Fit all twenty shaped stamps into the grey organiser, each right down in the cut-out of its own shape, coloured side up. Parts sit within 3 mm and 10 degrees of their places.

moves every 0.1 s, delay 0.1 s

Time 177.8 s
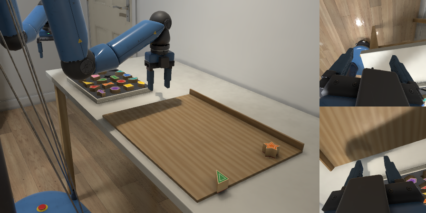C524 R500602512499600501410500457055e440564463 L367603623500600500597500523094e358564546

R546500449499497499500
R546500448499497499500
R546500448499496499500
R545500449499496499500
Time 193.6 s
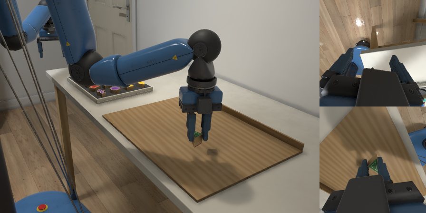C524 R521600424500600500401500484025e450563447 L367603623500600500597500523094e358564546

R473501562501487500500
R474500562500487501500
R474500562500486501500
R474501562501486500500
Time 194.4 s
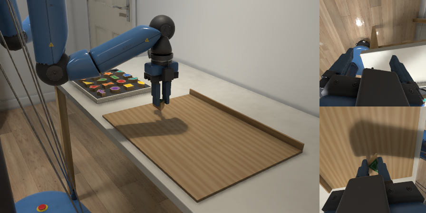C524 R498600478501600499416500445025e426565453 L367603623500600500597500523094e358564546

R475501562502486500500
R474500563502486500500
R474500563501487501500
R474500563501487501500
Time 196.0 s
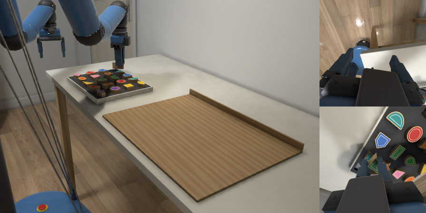C524 R453600586500600499483499401025e440549505 L367603623500600500597500523094e358564546

R486503535501492500500
R491505524501495500500
R494506515501497500500
R498504507
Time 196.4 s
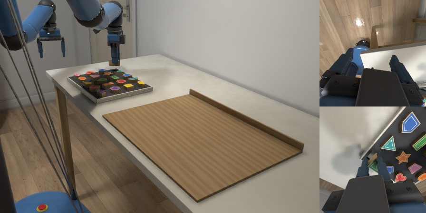C524 R447602600500600499494499400025e438537520 L367603623500600500597500523094e358564546

R500502502
R500500501
hold
hold
R499506500
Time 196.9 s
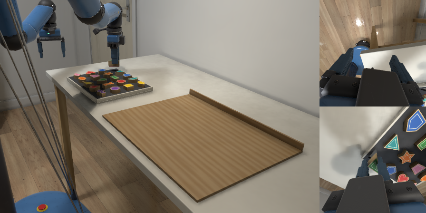C524 R447603601500600500494500400025e438535522 L367603623500600500597500523094e358564546

R499512500
R499512500501499500500
R499510500
R500509499
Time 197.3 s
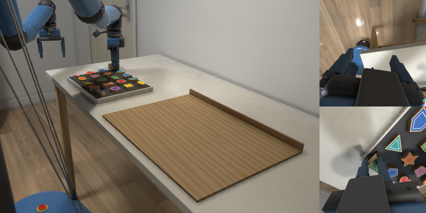C524 R447607601500600500495500400025e438534523 L367603623500600500597500523094e358564546

R500508500
R500508500
R500506500
hold
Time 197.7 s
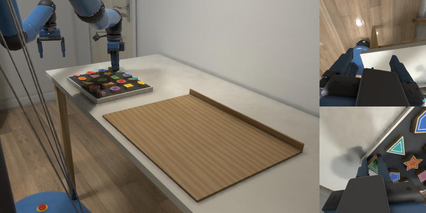C524 R446611601500600500495500400025e438533523 L367603623500600500597500523094e358564546

hold
R500500499500500500506
hold
hold
R500500500
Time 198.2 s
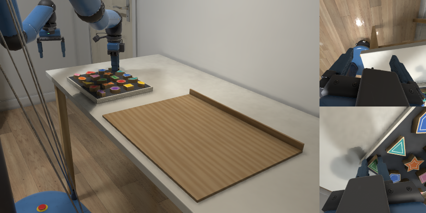C524 R446612601500600501495501400025e438533524 L367603623500600500597500523094e358564546

hold
hold
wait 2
R500490500
R500480500
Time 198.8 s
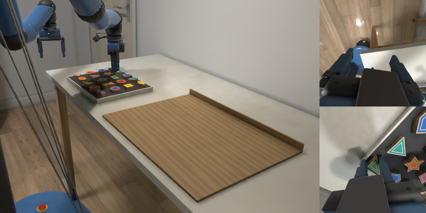C524 R447612601500600500495500400031e438533524 L367603623500600500597500523094e358564546

R501477498501501500500
R503477495502501500540
R509476488503502499540
R516476479503504499540
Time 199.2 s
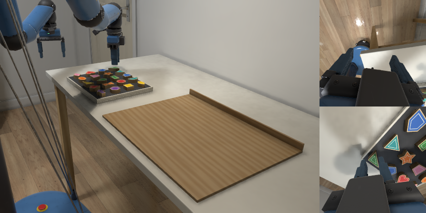C524 R447602600500600502494502400031e438538519 L367603623500600500597500523094e358564546

R522477467503506499540
R527478460503507499540
R529481457503508500535
R527484460502508500500
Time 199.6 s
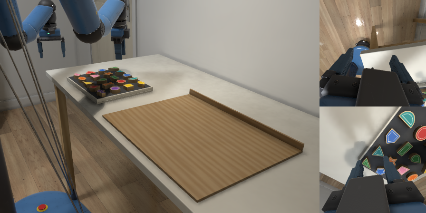C524 R456592587502600508486508401059e440549506 L367603623500600500597500523094e358564546

R521489468501506500500
R515493478500504500500
R508497489
hold
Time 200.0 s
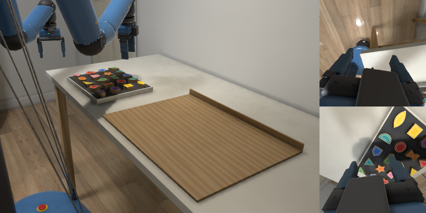C524 R466586573503599511477511403080e442555495 L367603623500600500597500523094e358564546

R500500500
hold
hold
hold
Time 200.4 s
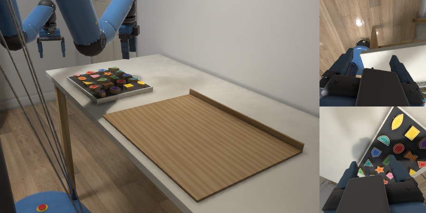C524 R466586573503599510477511403080e442555495 L367603623500600500597500523094e358564546

hold
hold
hold
hold
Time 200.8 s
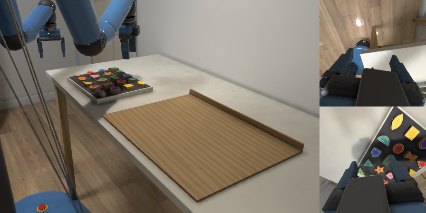C524 R466586573503599510477510403080e442555495 L367603623500600500597500523094e358564546

hold
hold
hold
hold
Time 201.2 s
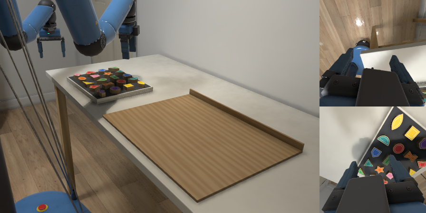C524 R466586573503599510477510403080e442555495 L367603623500600500597500523094e358564546

done
